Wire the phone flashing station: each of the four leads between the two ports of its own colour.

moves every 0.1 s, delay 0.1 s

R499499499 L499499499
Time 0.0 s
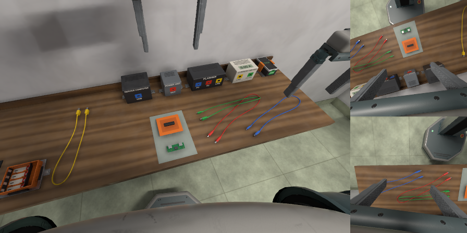C555 R603581329500600500401500490128e652498261 L497556349500600500401500490128e417505324

B499496501
B495487505
B490474511
B485462516
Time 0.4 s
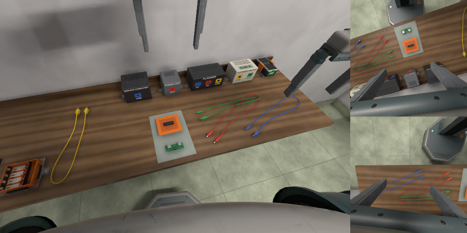C555 R604581329500600500401500490128e652498260 L498556349500600500401500489128e419505325

B482452519
B480446522
B479443523
R499499500 B479443523
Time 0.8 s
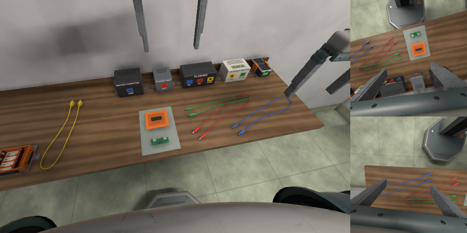C555 R604581329499600500401499490128e649498260 L498556349500600500401500490128e415505326

B480446522
B482453520
B486462516
B490473511
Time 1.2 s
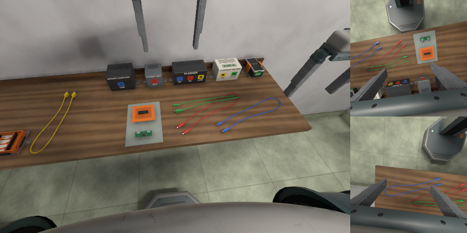C555 R603581330499600500401499490128e649498261 L497556349499600500401499490128e415505326

B494486506
hold
hold
hold
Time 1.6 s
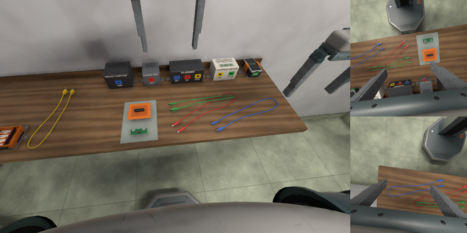C555 R603581330499600500401499490128e651497261 L497556349500600500401500490128e416505324

hold
hold
hold
hold
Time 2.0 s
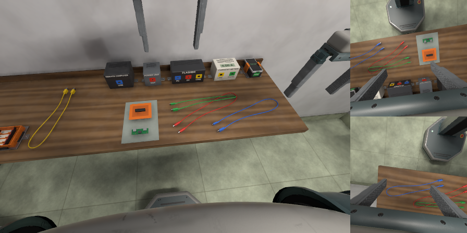C555 R604581329499600500401499490128e652498261 L498556349500600500401500490128e418505324

hold
hold
hold
hold
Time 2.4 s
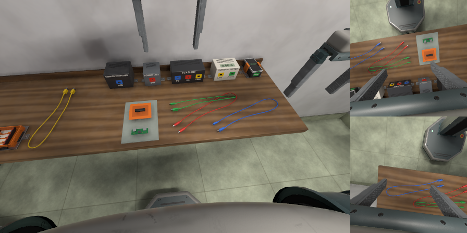C555 R603581329500600500401500490128e652498261 L497556349500600500401500490128e418505324

L500499498
hold
R498499499500501500500
R498499501501502501500 L498499499
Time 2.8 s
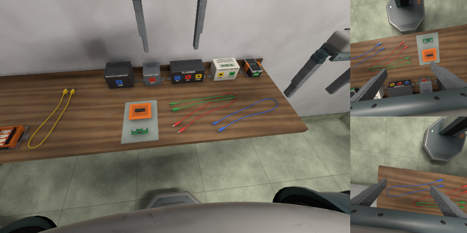C555 R603581329499600500401499490128e652498261 L497556349500600500401500490128e417505324

R498499504501505501500e502504503
R498499507502509502500e503508505
R498499510502512504500e504510505
R497499513503515505500e506512504
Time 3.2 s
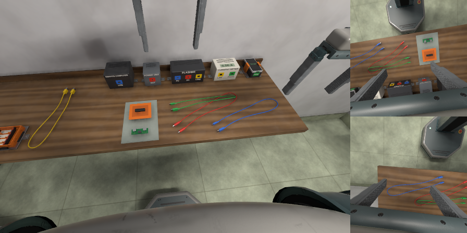C555 R603581331498600501400498497128e652499261 L497556349500600500401500490128e418505324

R496499516504519506500e507515504
R496498519504522507500e508518505
R497498521504525509500e508521505
R498498524503528511500e509523505
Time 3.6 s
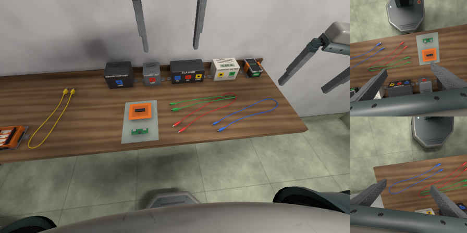C555 R602581337491599506402490520128e655504262 L497556349500600500401500490128e417505324

R499498525503531512500e509526505
R500498527502533513500e510528504
R501497528502535514500e510530503
R503497529501537516500e510531502
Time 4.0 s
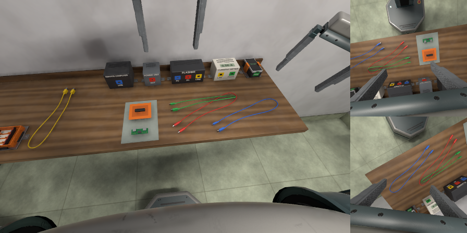C555 R602580348479597515422474557128e659515264 L497556349500600500401500490128e417505324

R506496529500539518500e509532502
R509496529498541519500e509534501
R511497528497542521500e508535500
R514498528496542522500e507535500
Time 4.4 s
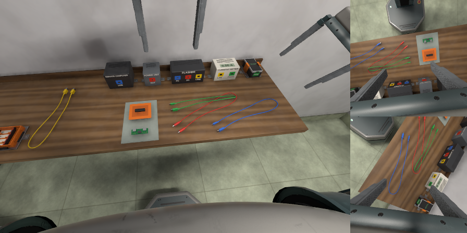C555 R605580358468591526465463586128e662527264 L497556349500600500401500490128e417505324

R517498527495542523500e507535496
R520499525493542524500e506535496
R523499523493542525500
R526501521492541525500
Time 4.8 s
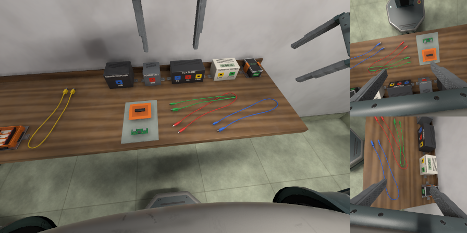C555 R611580367460584537515466593128e664537263 L497556349500600500401500490128e417505324

R528502519491540526500
R529503517491538526500
R530505514491537526500e502531491
R530506512491535525500e500529492
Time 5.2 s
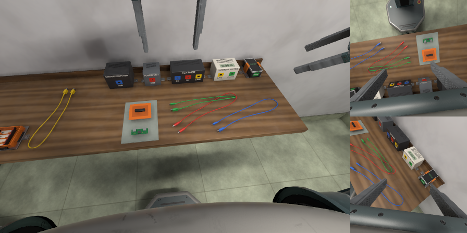C555 R621581374455575548563489577128e665549260 L497556349500600500401500490128e417505324

R531507509491533524500e500525491
R530506508491530523500
R529508505492527522500
R526507503493524520500
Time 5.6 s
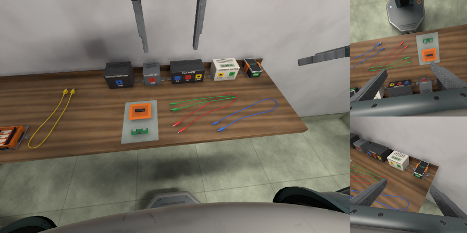C555 R631584378455568557586518547128e665559257 L497556349500600500401500490128e417505325

R524507502494522518500
R521507501494519516500
R519506500495516513500
R515505499496512511500
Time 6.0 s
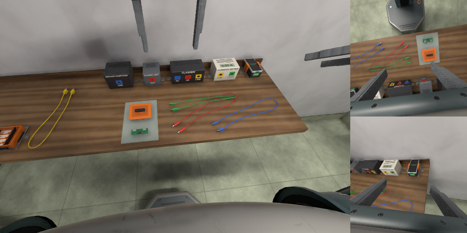C555 R640587379456563564589541521128e664567254 L497556349500600500401500490128e417505324

R511504499497509508500
R506502499498506505500
hold
R500499498
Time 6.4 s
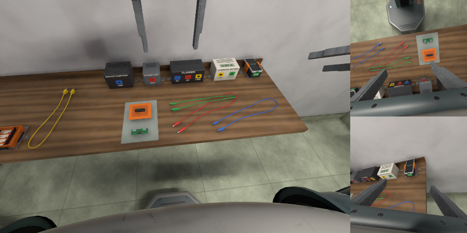C555 R644589379457561566586550510128e664570253 L497556349500600500401500490128e417505324

hold
hold
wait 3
R498497498
R498496497
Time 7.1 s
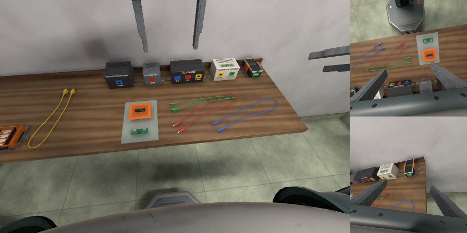C555 R644589379457561566586550510128e664570253 L497556349500600500401500490128e417505324

hold
hold
hold
R484501499500500501460 L499509501500492500460
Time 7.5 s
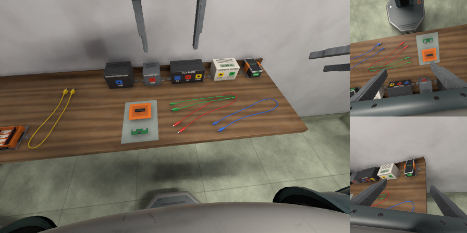C555 R644588378457561566586550510128e664571253 L497556349500600500401500490128e417505324

R467504499500500501460 L498519504500484500460
R447508499500500500460 L498532507500473500460
R435509498500500500460e501496499 L497539509500467500460
R427510498500500500460e502489503 L497544510500463500460
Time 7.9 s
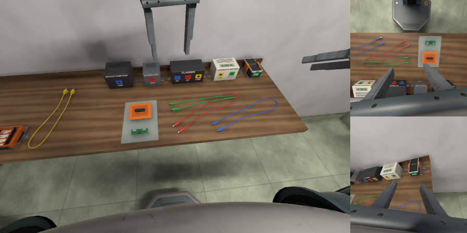C555 R632590379457561566586550510053e664571252 L497564351500600500405499469072e416507325

R425511497500500500478e503479508 L497545510501462500484
R424511498e504468513 L498546510501461499500
R424511498e504453519 L498545510501461499500
R426511498e501434528 L498545510500462499500
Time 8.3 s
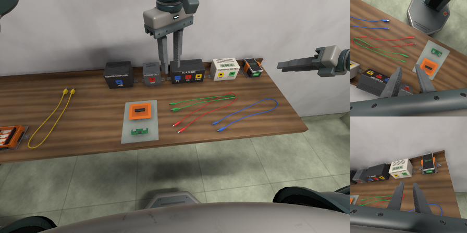C555 R607594379458562566586549509026e665565254 L497579355500600500429500430040e416513327

R429510498501500501500e495420539 L498543510500464500500
R434512497 L498542510500466500500
R436513496500499501500 L498540509501467500500
R439517496e479457554 L498542509501467500500
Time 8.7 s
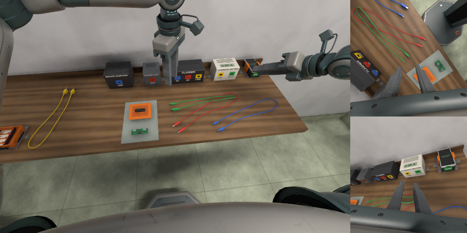C555 R584599379458561567587549508026e664542265 L496595358499600499465499406040e416519329

R443521497e477474555 L498548511501466500500
R449524498500499501500e478488552 L498555513501466500500
R458524498e480501545 L497560514501471500500
R470520499 L497559513501478500500
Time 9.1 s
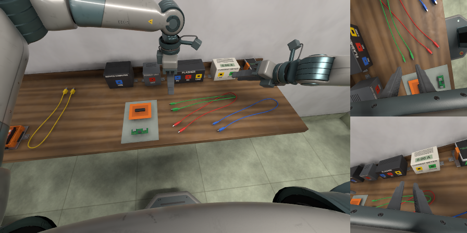C555 R566606378458562566586550509026e657531283 L496612363499600500504500400040e418526332

R483511498 L498550511501485499500
L499536508501490499500
R498499498 L499519504
L499507501500498500500
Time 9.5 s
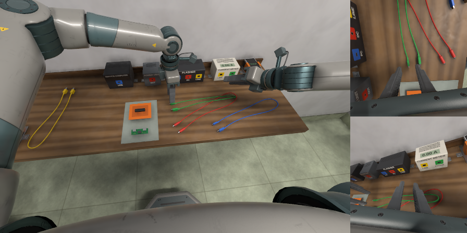C555 R560610378457561566586550509026e653532291 L495629366500600500522500403040e420537333

hold
hold
R499499500500500501500
hold
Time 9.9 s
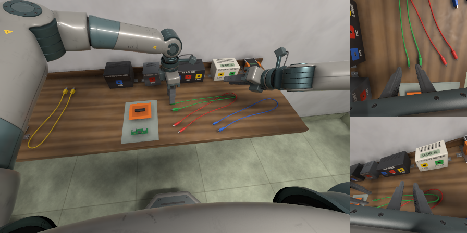C555 R560610378457561566586550509026e653533291 L495630367500600500523500403040e420539334

hold
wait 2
R500499499
R501500499 L498498498
hold
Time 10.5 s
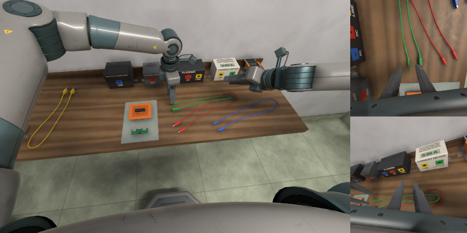C555 R560610378456561566586551509026e654533291 L495630367500600500523500403040e420539334

hold
hold
L496507497500500500478e500501500
L493514496e497507500
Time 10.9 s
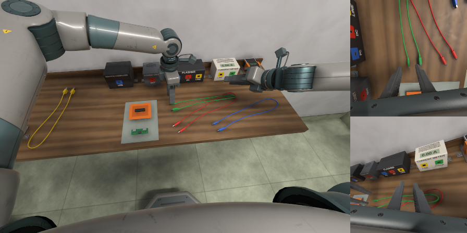C555 R560611378456561566586551509026e654533290 L495630367500600500523500403038e420538334

L492521496e496511500
L493523496501501500500
L495520498
L497516498
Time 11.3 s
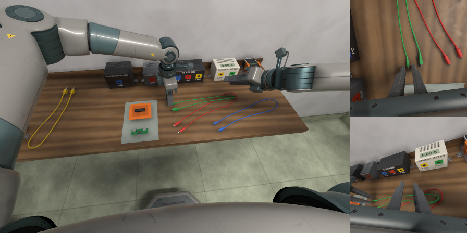C555 R560611378457561566586551509026e654533290 L493637366499600500523500403018e419541334

L499510499500500499500
L499505499500500499482
hold
L499500499500500500500
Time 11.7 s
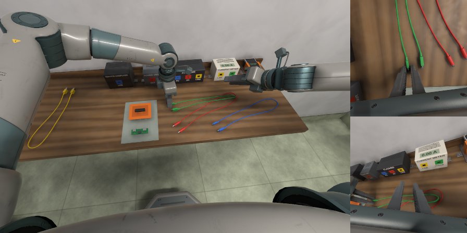C555 R560611378456561566586551509026e654533290 L492641366500600500523500403006e419544334

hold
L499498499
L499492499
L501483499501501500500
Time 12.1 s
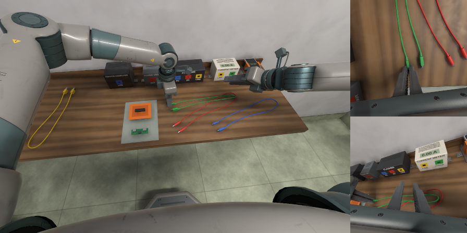C555 R560611378456561566586551509026e654533290 L492641366500600500523500403005e419544334

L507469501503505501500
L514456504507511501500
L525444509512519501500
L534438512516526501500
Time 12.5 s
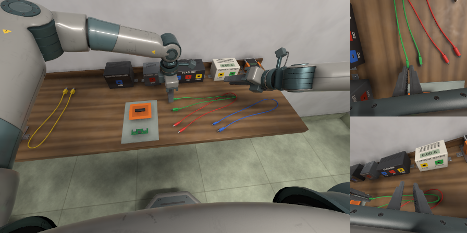C555 R561611378457561566586551509026e654533290 L496630367499600505515505401007e420538334

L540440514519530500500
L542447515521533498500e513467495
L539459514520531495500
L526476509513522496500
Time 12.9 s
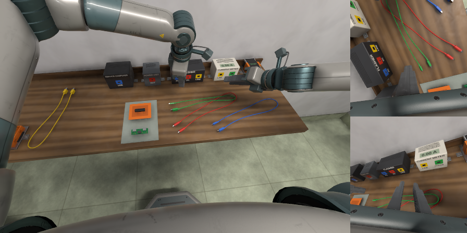C555 R560611378456561566586551509026e653533291 L509610372506596527480527406000e425525333

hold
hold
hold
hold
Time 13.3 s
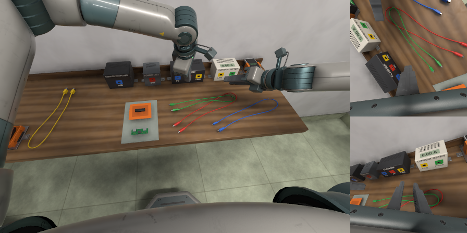C555 R560611378457561566586551509026e654533291 L514606374512594533467535412000e426522332

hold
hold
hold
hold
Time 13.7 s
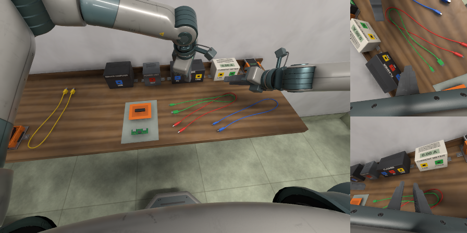C555 R560611378457561566586551509026e654533291 L514606374512594533468535412000e425522332

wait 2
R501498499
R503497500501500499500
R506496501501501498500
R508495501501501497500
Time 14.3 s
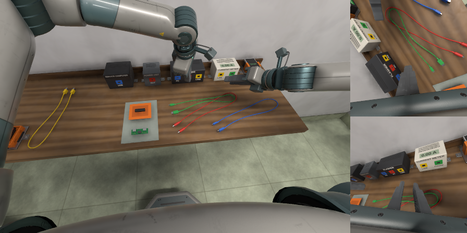C555 R561611378457561567586550510026e654533290 L514607374512594533468535412000e425522332

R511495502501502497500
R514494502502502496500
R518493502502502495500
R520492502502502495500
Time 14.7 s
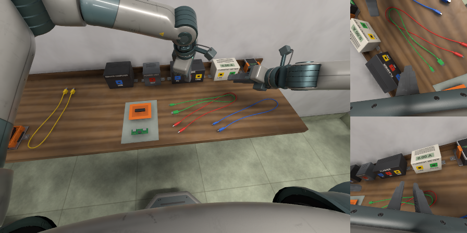C555 R566609379461561568588547509026e655532288 L514607374512594533468535412000e425522332

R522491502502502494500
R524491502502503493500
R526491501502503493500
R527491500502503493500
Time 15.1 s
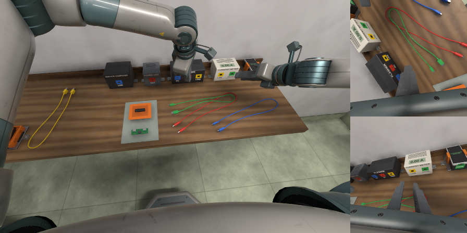C555 R573607380467562571591540507026e656531284 L514607374512594533468535412000e425522332

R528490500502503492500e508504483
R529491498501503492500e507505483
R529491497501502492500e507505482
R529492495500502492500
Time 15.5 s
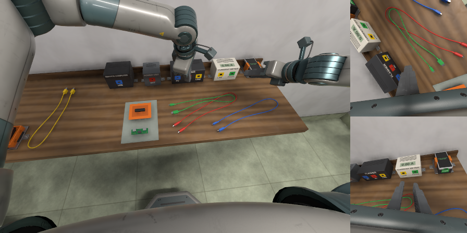C555 R583604380475564573595532505026e659532278 L514606374512594533468535412000e425522332

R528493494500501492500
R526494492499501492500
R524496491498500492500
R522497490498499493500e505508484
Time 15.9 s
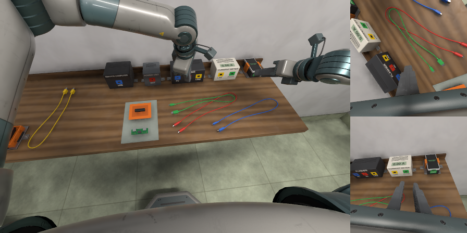C555 R593602379481566573597523504026e662535270 L514606374512594533468535412000e425522332

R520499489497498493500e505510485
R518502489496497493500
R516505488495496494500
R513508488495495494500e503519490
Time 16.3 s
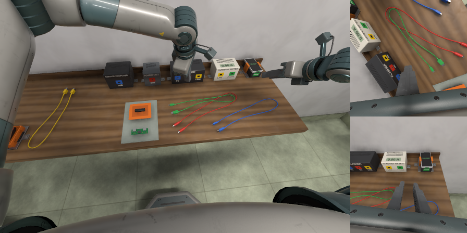C555 R600602376485570570599515506026e664540264 L514607374512594533468535412000e425522332

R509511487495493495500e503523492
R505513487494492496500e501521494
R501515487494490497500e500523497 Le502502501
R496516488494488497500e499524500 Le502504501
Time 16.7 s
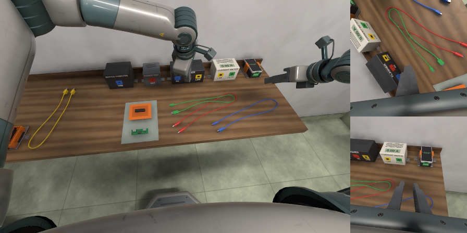C555 R603607372483575564599511514026e665550261 L514607374512594533468535412000e425522332

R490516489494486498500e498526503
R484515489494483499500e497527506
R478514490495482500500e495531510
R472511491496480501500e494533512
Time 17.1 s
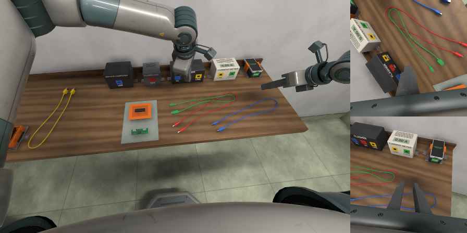C555 R600613369474580554595510530026e665557261 L514607374512594533468535412000e425523332

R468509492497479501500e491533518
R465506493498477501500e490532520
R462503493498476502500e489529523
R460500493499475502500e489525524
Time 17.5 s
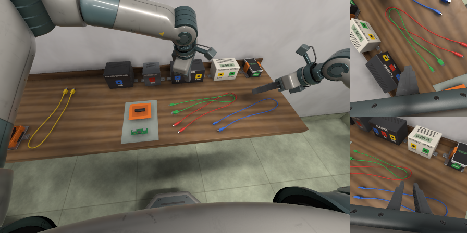C555 R589616366461581543584513553026e662567266 L514606374512594533468535412000e425523332

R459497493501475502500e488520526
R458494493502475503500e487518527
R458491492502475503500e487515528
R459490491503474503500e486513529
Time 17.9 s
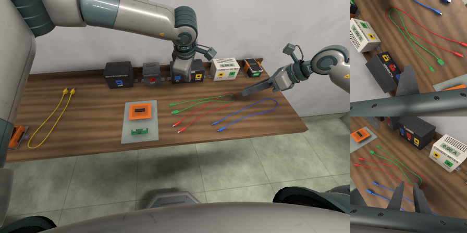C555 R575615364448580530564514575026e659575274 L514607374512594533468535412000e425523332

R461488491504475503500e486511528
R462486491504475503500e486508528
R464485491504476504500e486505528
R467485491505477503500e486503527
